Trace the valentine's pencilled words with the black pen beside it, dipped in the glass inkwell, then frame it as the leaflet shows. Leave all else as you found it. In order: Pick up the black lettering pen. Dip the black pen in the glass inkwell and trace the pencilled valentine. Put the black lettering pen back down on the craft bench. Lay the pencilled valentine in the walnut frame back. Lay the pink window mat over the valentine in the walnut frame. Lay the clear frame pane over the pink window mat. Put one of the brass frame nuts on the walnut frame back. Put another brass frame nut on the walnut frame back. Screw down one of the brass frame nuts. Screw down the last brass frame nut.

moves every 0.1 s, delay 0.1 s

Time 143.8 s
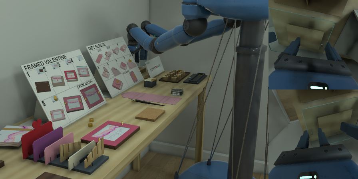C516 R515625861492598484458482411034e579580818 L499625827504600509458510410086e534580752

R499474497e499478500 L502474502e500477501
R499475497e499478500 L502475502e501477501
R499476497e499478500 L502476502e501478501
R499477497e499479500 L502477502e501479501
R498479498e500480500 L502480502e501480500
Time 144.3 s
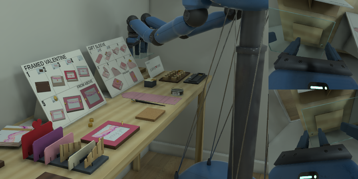C516 R515612861492598484458482411034e579568818 L499612827504600509458509410086e534569753

R498480497e500480500 L502480502e501480501
R499480497e500480500 L502480502e501480500
R499478497e500480500 L502479502e501479501
R499479497e500480500 L502479501e501479501
R499478497e499479500 L502478501e501479501
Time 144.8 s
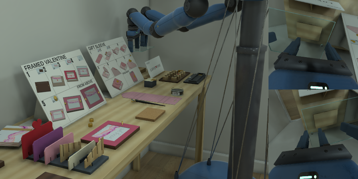C516 R515601861492598484458482411034e579557818 L499601827504600509458510410086e534558753

R499479497e500479500 L502479502e501479501
R499478498e499479500 L502478502e500478501
R499479497e500479500 L502479502e501479501
R498478497e500479500 L502479502e501479501
R499480497e500480500 L502480502e501480500
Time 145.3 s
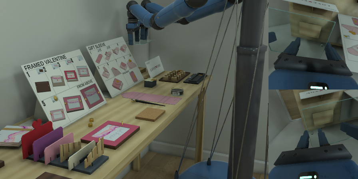C516 R515590861492598484458482411034e579548818 L499591827504600509458509410086e534548753

R499479497e500480500 L502479502e501479501
R499479497e500479500 L502479502e501479501
R498478497e499478500 L501478502e500478501
R498478497e499479500 L502478502e500479501
R499479497e500480500 L502479502e501480500
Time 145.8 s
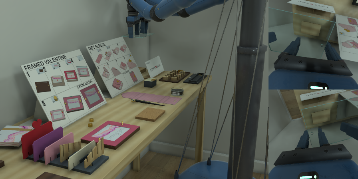C516 R515578861492598484458482411034e579535818 L499578827504600509458509410086e534535753

R499478497e500480500 L502479502e501479500
R499478497e500479500 L502478502e501479501
R499479497e500479500 L502479501e501480500
R499482497e500480499 L502482501e501480500
R499486498e500483499 L502487502e501482500
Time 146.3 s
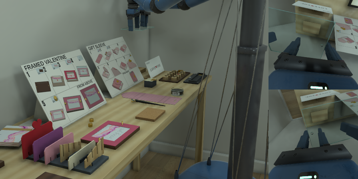C516 R515567861492598484458482411034e579524818 L499567827504600509458510410086e534524752

R499491498e500489500 L502492502e501489500
L502496502
hold
hold
hold
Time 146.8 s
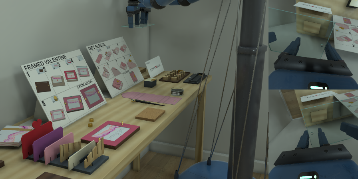C516 R515565861492598484458482411034e579521818 L499565827504600509458510410086e534521752

hold
hold
B496505501
B489513503
R498497495 B480523505
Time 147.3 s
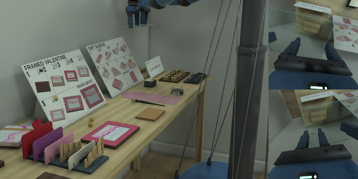C516 R515565860492598483459482411034e579521817 L499565826504600508458509409086e534521752

B473531506
B469536507
B467538508
B468537509
B471534507
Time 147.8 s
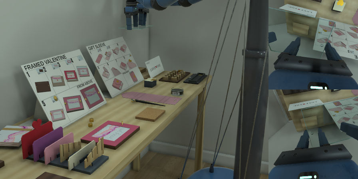C516 R512564828493598484461483409034e576521788 L497564793504600509461510408086e534521721

B477527505
B484519504
B492509503
B498504502
B500506503
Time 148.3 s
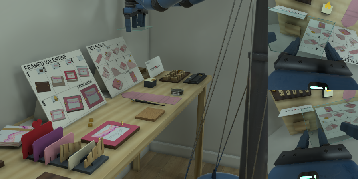C516 R510564814493598484463483409034e576521775 L496564780504600509463510408086e534521708

B498515505
B496524508
B495531512
L499496493 B495538515
B494544516
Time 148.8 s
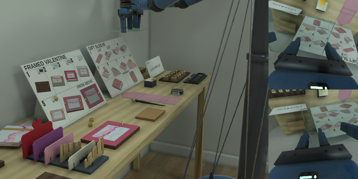C516 R499565800494598483466482408034e565521762 L486565764503600509466509406086e526521693

B493549518
B492552520
B492555521
B491558522
B490561523
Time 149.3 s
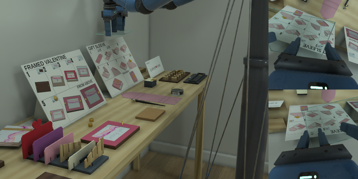C516 R475565763495598483473482405034e545521730 L465565727503600509473509404086e511521658

B490563524
B491564525
B491563525
B491561523
B491558522
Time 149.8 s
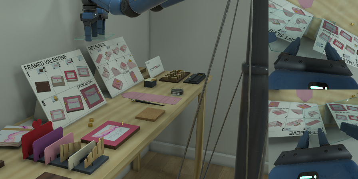C516 R451565716497598483482482403034e524521691 L444565679502600510482510402086e497521617

B492555521
B493551520
B493546518
B494541516
B495535513
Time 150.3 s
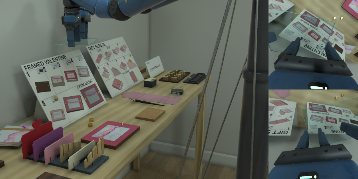C516 R436564679498598483489482402034e510521659 L432565642501600510489510401086e489521583

B496528510
B497521508
B499514505
hold
hold
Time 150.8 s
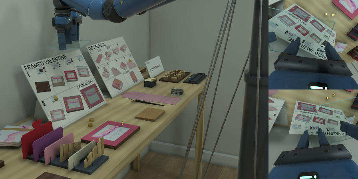C516 R431564665498598483492483402034e505521647 L428565627501600510492510401086e486521570

hold
hold
hold
hold
hold
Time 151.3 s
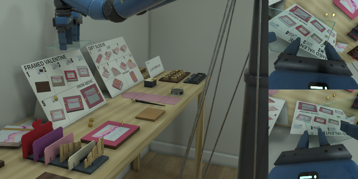C516 R431565666498598482492482402034e506521648 L428565629501600509492510401086e486521571

hold
hold
hold
hold
hold
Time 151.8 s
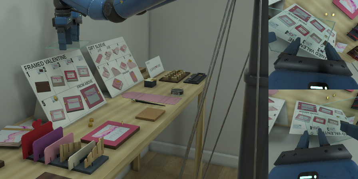C516 R431565666498598482492482402034e505521648 L428565629501600509492509401086e486521571

hold
R499500483499504500500 L495500489501504500500
R498502470499508500500 L489502477500509500500
R498504460499511500500 L485504468500512500500
R499505455499513500500 L484505463501513500500
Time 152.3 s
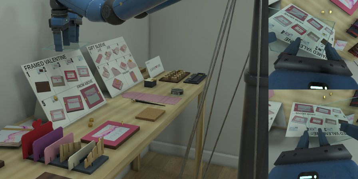C516 R431566657496598482481482403034e507527642 L424566620502600509481509402086e484524566

R502509454499512500500 L488509463501513500500
R506514456499510501500 L494514465500511500500
R510519460499508501500 L502520469500508500500
R514524463499506500500 L508524471501507500500
R517527466499506500500 L513527473501506500500
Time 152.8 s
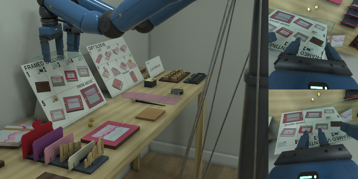C516 R435575635493598484464482408034e514542631 L421575600504600509464510407086e485537554

R519529468499505500500 L516529475500505500500
R521529471 L520530477
R523529474499501500500 L523529480501502500500
R525530476 L526530481
R526530478 L528530483500501500500
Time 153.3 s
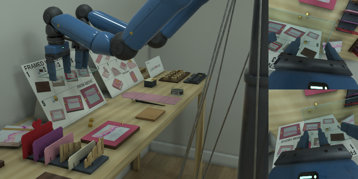C516 R447591622493598484459483410034e527556623 L431591588504600509459510409086e497553544

R526530478499501501500 L528530483
R526530478 L528530483
R526530478 L528531483501501499500
R526530479 L527530483
R526530479 L528530483
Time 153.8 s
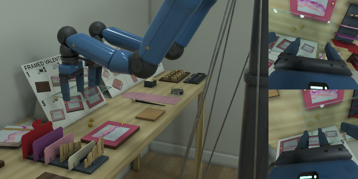C516 R461608611492598484458482411034e544566618 L445608577504600508458509410086e512565535

R525530479 L528530483501501500500
R526530478499501500500 L528531483
R526530478 L527530483
R526530479 L527530483
R525529479 L527530484500501500500
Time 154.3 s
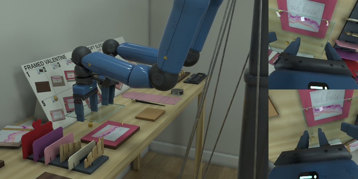C516 R476625601493598484457483411033e560572616 L460625567504600509457509410086e528572526

R522525481499501501500 L524526486
R518521484 L520521488501501499500
R510512490 L512513494
L505504499
hold
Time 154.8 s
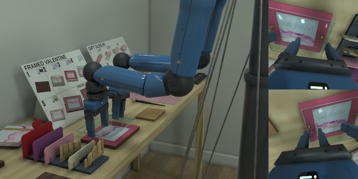C516 R484634595492598484456482412034e568574615 L468634562504600508456509411086e537574521

L501500502
hold
hold
R506499496499499501500 L510500500
R512499495 L516500498501499500500
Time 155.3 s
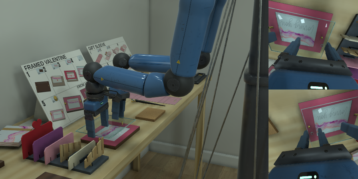C516 R485634595492598484457482412034e569574615 L469634561504600508456509410086e538574521

R510501496 L513502499
R504502497 L507503501
R500503498 L503504502
R498503498 L501504502
hold
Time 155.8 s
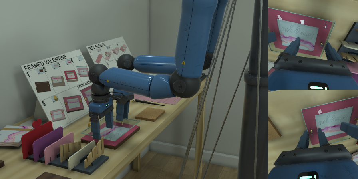C516 R488636595492598484457482411034e572575616 L472636561504600509457509410086e541575519

R498500498
hold
hold
hold
hold
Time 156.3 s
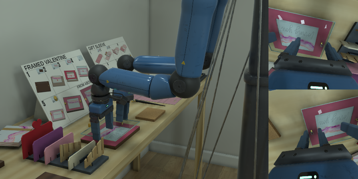C516 R488636594492598484457482411034e572574616 L472636561504600509457509410086e541575519

L500500502
R498500498 L500501502
R498501498 L501501502
L501501502
R499501499 L501502502
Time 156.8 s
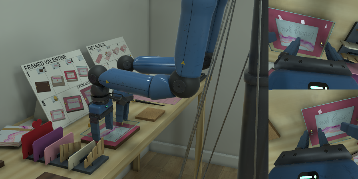C516 R488637594492598484457482411034e572574616 L472637561504600509457509410086e541575519

R499502499 L501503502
hold
L501500502
R498499498
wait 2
R498501498 L501501502
R499503498 L501503502
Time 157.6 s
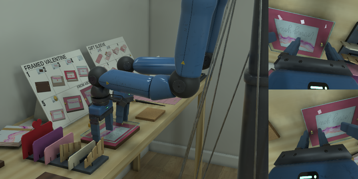C516 R488637595492598484457482411034e572574616 L472638561504600509457509410086e541575519

R499503498 L501504502
R499503498 L501503502
R499501500 L500502500
R500500502 L499501499
R501500503 L498501497
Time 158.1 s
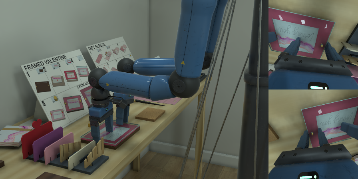C516 R488639595492598484457482411032e572574616 L472639560504600509457510410084e541575519

R501499503 L498500496
R500494503 L498495497
R501489502 L499489498
R501485501 L500484499
R500483500 L501483500
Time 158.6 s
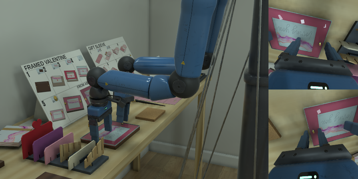C516 R489636596491598483457481412032e573575616 L471636559504599509457510410084e541575519

R500489500 L501489501
R500496500
L499499500
hold
hold
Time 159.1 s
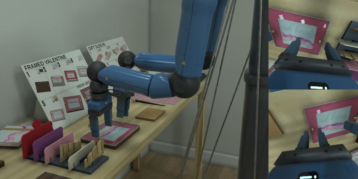C516 R489632596491598483457481412032e573575616 L471633559504599509457510410084e541575519

hold
L501500501
R501500501
hold
hold
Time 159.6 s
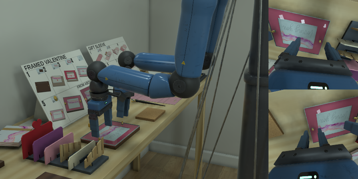C516 R489632596491598483457481412032e573575616 L471633559504599509457510410084e541575519

hold
L495500512499504500496
L490500525498508501500
L486500534498510502500
L484501538498511502496
L483501540498512502500
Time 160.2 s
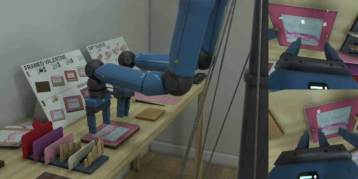C516 R489632596491598483457481412032e573575616 L466633571503600506446507416077e531573526

L483501541498512502496
L484500540498512502500
L484500539498511502496
L486500535498510502500
L488500529498508501496
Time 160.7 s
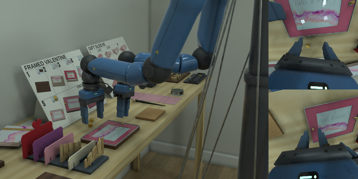C516 R489632596491598483457481412032e573575616 L457634593501600501429501429069e517565542

L493500516500505501500
L498499505501502501496
L501499500500500500500
L500499499500500500496
hold
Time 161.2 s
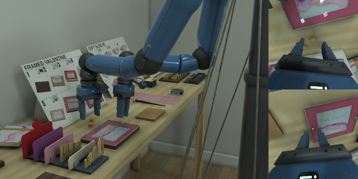C516 R489632596491598483457481412032e573575616 L455634599500600500425500434057e514563546

L500500500500500500496
hold
L500499500500500500496
hold
L501500500500500500496
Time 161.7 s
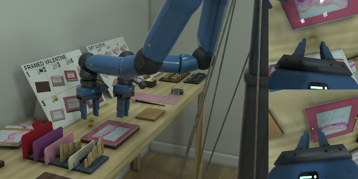C516 R489632597491598483457481412032e573575616 L455633599500600500425500434049e514563546

hold
L500500500500500500496
hold
L500500500500500500495
L500508500
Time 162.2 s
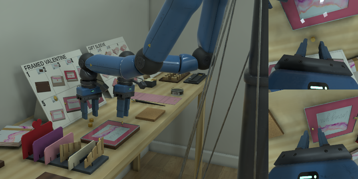C516 R489632596491598483457481412032e573575616 L455634598500600500425500434036e514563546

L500520501
L500524501
L500520501
L500511500
L500504500
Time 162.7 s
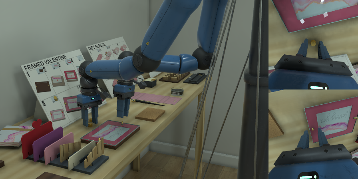C516 R489632596491598483457481412032e573575616 L455643599500600500425500434036e512561548

hold
L500499499500499500493
hold
L500500500500500500500
hold
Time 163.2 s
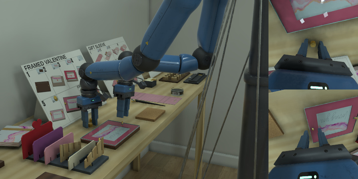C516 R489632596491598483457481412032e573575616 L455644599500600500425500434036e512561548

hold
L501500500500500500493
hold
L500499500500500500493
hold
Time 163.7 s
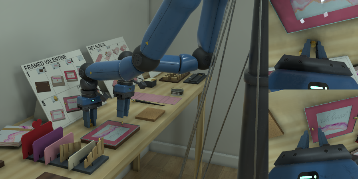C516 R489632596491598483457481412032e573575616 L455644599500600500425500434018e512561548

L500500500500500500493
hold
L500500500500500500493
L500499500
hold
hold
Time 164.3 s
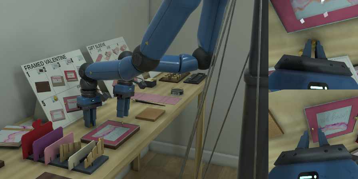C516 R489632596491598483457481412032e573575616 L455644599500600500425500434017e512561548

L500489500
L500479498
L497477491
L493480481
L488488466
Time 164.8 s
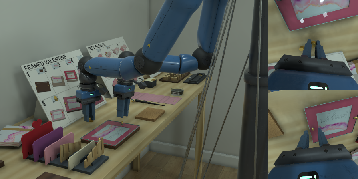C516 R489632597491598483457481412032e573575616 L453635595500600500425500434017e514563544

R497500501500500500503 L485496455
R486500506502500499500 L485500456
R473500513504500498500 L487500464
R462501519506500497500 L492500480
R456502522507500497500
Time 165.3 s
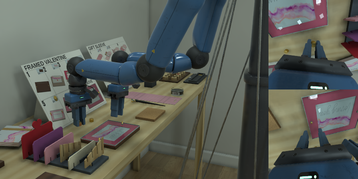C516 R478633601494599488457487411035e561573615 L446633575500600500425500434017e515567535

R453501523507500497500 L500500500
R455501523506500497500
R460500520506500498500
R468500516505500498500
R482499508
